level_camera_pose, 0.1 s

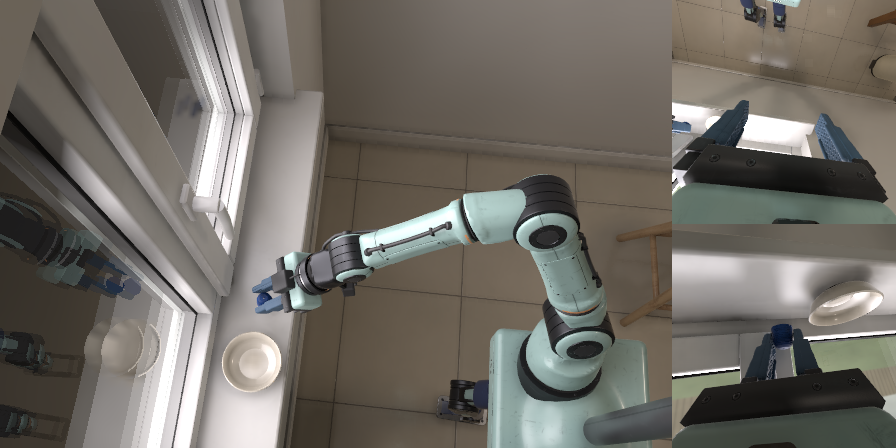R -133 1156 279, -70 71 -13, 18 1 -98, 27. L 60 951 -74, 0 100 0, -11 0 -99, 94. Camera 2220, 0 94 34, 100 0 0
R467789320430571487518501402027 L515738232500600500489500401094

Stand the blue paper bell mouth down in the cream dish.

R465789302433570476534500406026
